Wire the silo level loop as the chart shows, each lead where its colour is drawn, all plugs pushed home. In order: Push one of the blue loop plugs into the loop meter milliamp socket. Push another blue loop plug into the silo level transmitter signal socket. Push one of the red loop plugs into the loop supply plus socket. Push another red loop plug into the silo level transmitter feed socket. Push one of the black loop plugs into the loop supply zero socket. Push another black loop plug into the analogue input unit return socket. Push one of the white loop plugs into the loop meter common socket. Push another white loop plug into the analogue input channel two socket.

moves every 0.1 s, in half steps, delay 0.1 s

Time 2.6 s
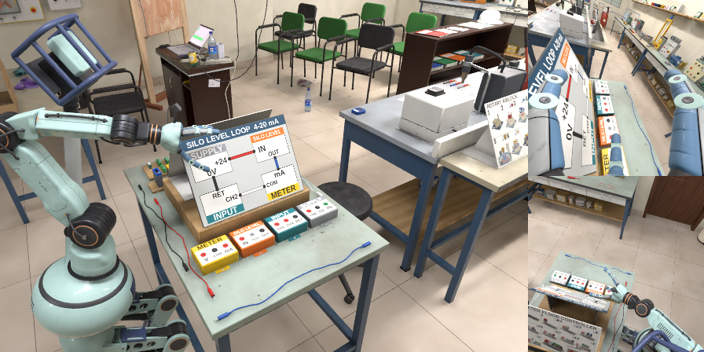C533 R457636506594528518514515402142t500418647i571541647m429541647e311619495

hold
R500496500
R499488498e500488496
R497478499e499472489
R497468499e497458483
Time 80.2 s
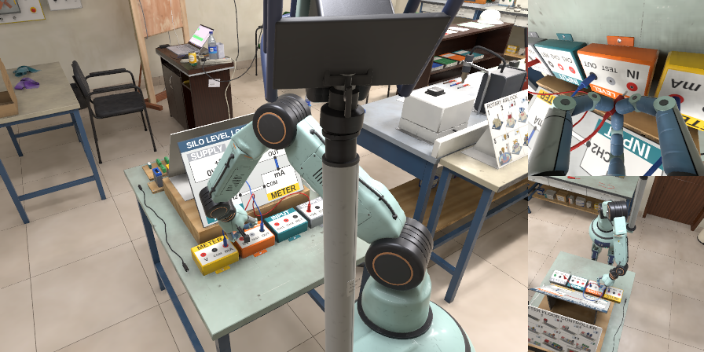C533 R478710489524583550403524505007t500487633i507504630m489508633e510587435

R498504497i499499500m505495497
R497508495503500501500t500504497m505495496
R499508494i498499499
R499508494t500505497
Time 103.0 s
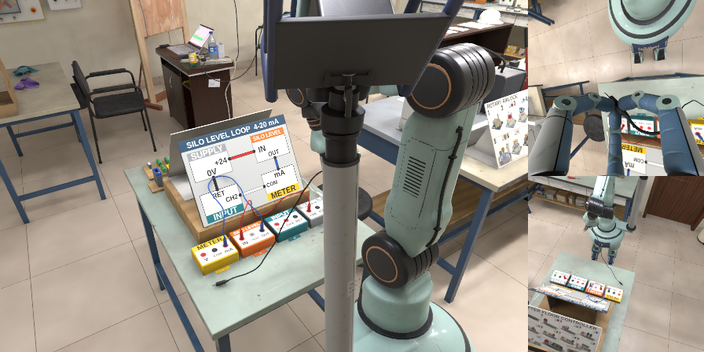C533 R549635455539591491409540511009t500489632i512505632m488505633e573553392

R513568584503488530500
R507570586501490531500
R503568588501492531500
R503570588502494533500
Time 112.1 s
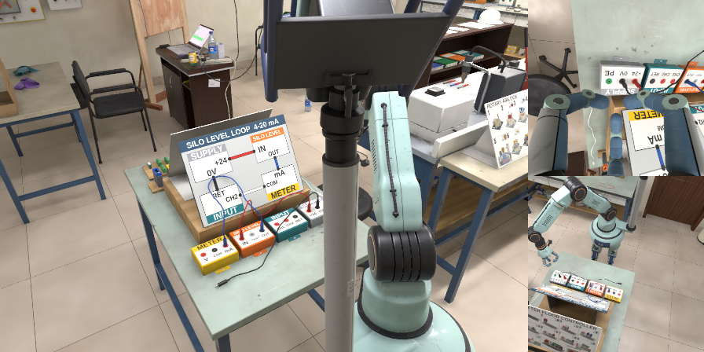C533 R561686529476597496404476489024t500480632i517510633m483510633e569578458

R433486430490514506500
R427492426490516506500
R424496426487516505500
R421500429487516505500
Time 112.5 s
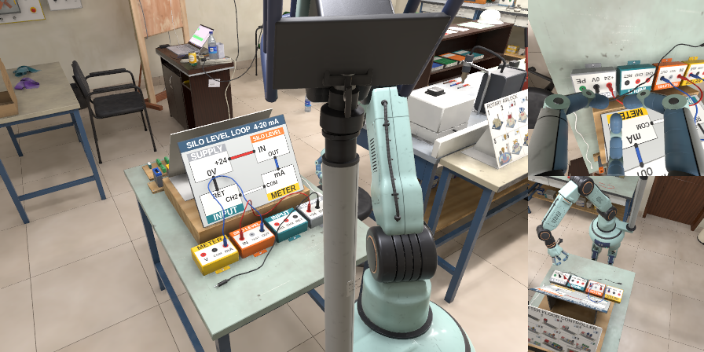C533 R549682516472596493404472499024t500480632i517510633m483510633e564570449

R420502430487516505500
R422504434490516506500
R419506433490516506500
R419506433487516505500
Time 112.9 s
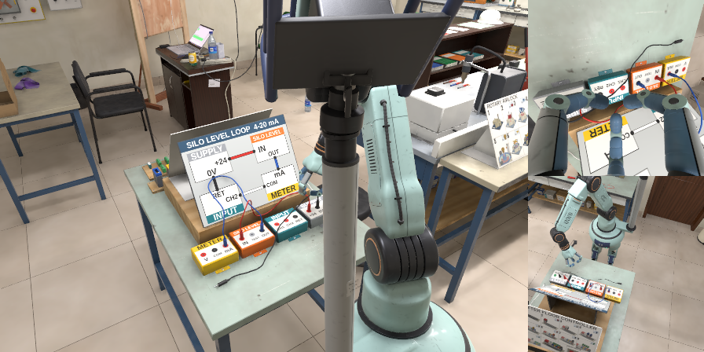C533 R532682501468594488406469514024t500480632i517510633m483510633e559566441

R419504433487516505500
R420506435488516507500
R416506432488516507500
R417508434488516507500
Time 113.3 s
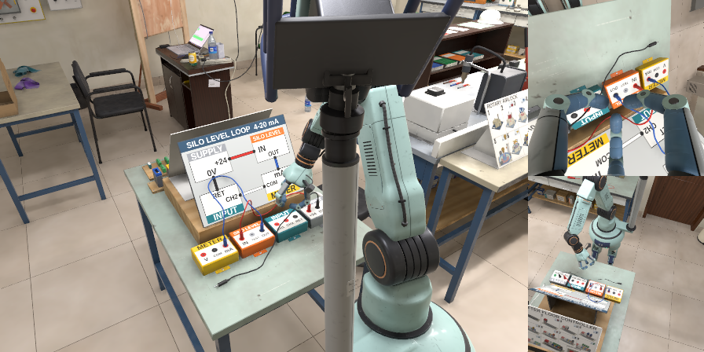C533 R514683486463591485410468528024t500480632i517510633m483510633e554564435

R421514437490516506500
R422526438488516507500
R424540442488518507500
R430554450488518507500
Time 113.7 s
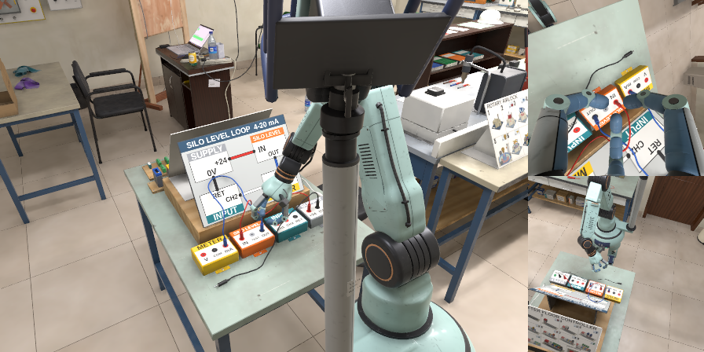C533 R493686469456588482416467543024t500480632i517510633m483510633e548564433

R439564456488518507500
R445578462488518507500
R450586468490516506500
R459584475490514506500
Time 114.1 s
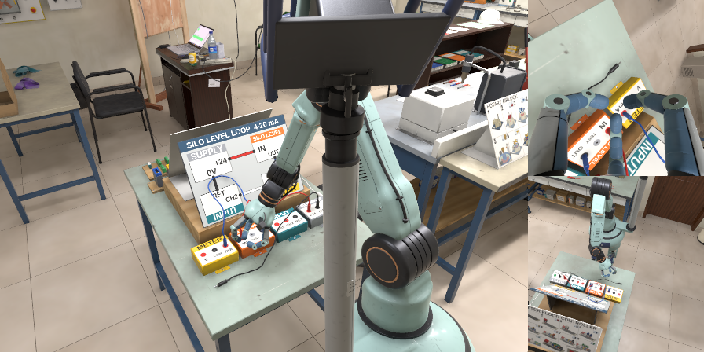C533 R479700459450584480424469557024t500480632i517510633m483510633e537571439

R466576480491514505500
R477554488496510505500
R486534492497506504500
R494516497
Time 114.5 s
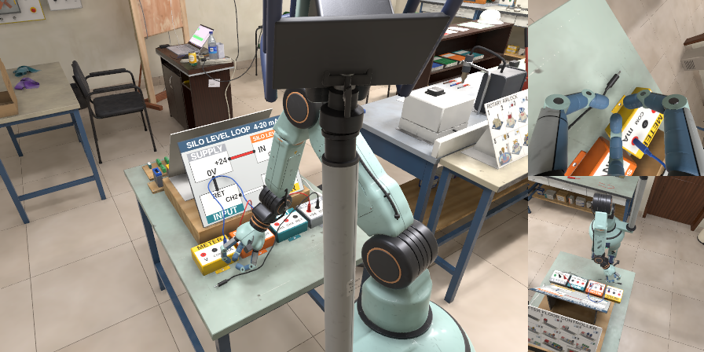C533 R471716454446581479431471566024t500480632i517510633m483510633e526582447

hold
hold
hold
hold
R494506497
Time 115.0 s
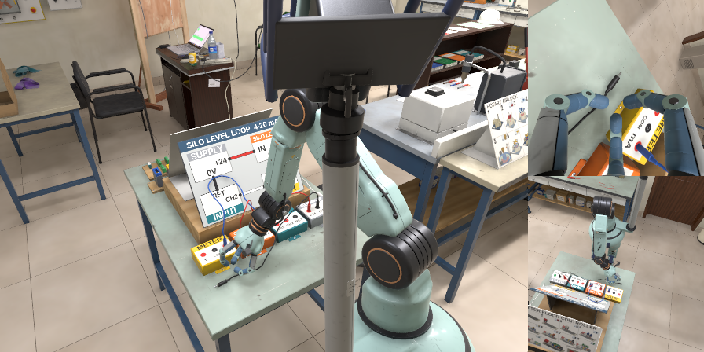C533 R470718454445581480432470567024t500480632i517510633m483510633e525584448

R485512490
R474520482
R468528479
R471534482
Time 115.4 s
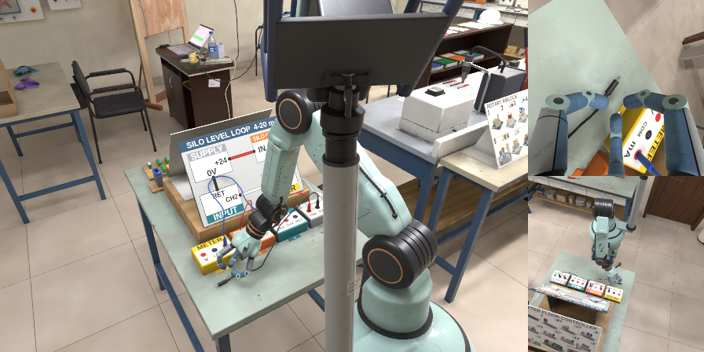C533 R467720452445581480432470567024t500480632i517510633m483510633e522586447

R479534487
R489530492
R499524498
R500516500
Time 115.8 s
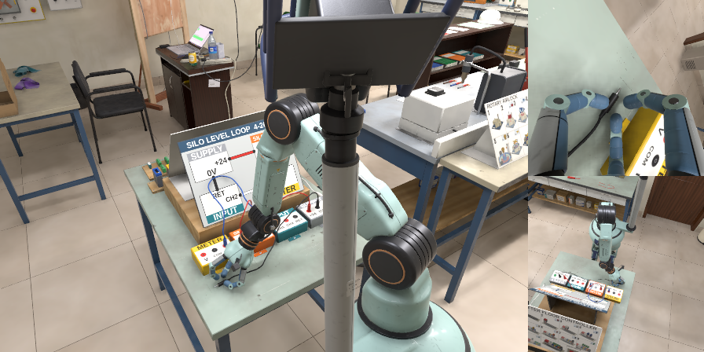C533 R462727449445581479432471567024t500480632i517510633m483510633e516593448

R500510500
R498510501t500504501i495497500m504497500
R498510501
Rt500504501
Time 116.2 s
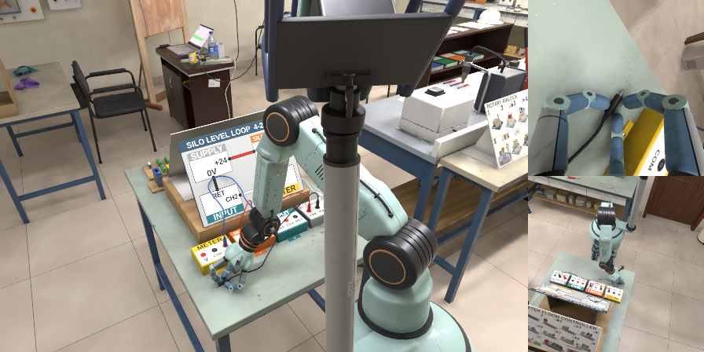C533 R463729448445581479432471567022t500482631i516510633m484511632e515594449

Rt500504501i495497500m503496501
Ri495497500m503496501
Rt500499501m501498501
Rt500500499i498499498m500498498
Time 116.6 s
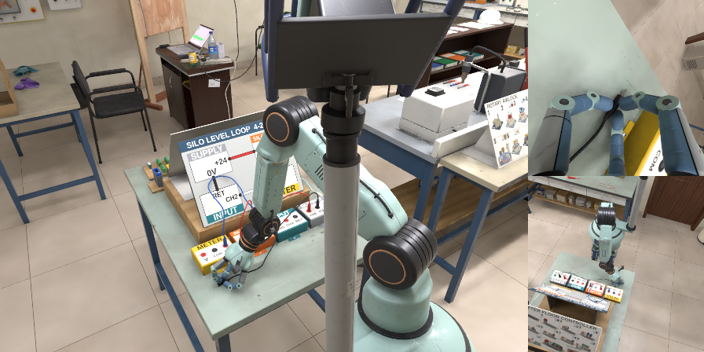C533 R463729448445581479432471567011t500486632i511507633m489509633e515594449

Rt500503497i495497496m503497496
R498504501
R498494501m503496497
R498476501t500504498m504496497
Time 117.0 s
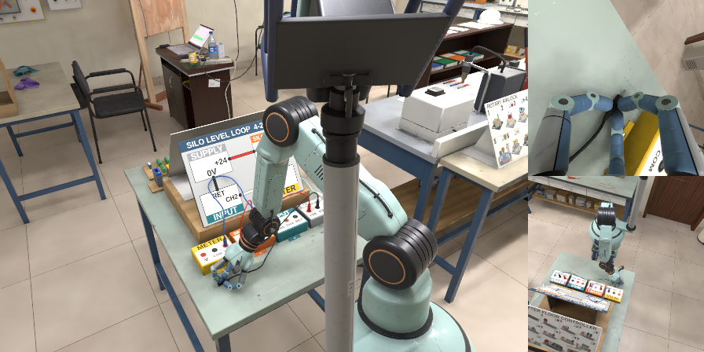C533 R463729448445581479432471567010t500486632i511506632m490508632e515594449

R500454500i499500500
R502450499i501501502m503496498
R500460500
R498474501m502495497
